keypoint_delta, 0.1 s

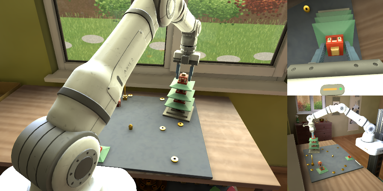R 199 383 817, -3 100 -7, 93 0 -37, 48. Base. Camera 600, 1 51 86, 100 -2 0

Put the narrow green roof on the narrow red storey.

R500496500500501500500501500 B500500500
